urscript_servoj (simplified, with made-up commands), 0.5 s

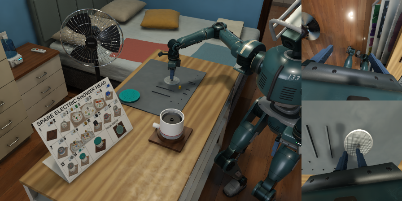R joints 85 115 -93 104 -90 82 38, 225 -598 861, 0 -1 -100, -76 -65 0, 26. L joints 136 52 -124 103 -63 89 -125, 436 276 1037, 1 0 -100, 22 -98 0, 110. Torso joints 326. Base. Camera 1212 490 1802, -47 -63 -61, -80 60 0
right: servoj([1.4772, 2.0089, -1.6200, 1.8115, -1.5724, 1.4271, 0.6597])
right: rq_move(194)
left: servoj([2.3756, 0.9077, -2.1658, 1.7890, -1.1067, 1.5512, -2.1878])
left: rq_move(0)
set_torso([0.326])
set_base([0.000, 0.000, 0.0000])

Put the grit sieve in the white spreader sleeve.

right: servoj([1.4597, 2.0310, -1.6755, 1.7520, -1.5672, 1.3566, 0.5742])
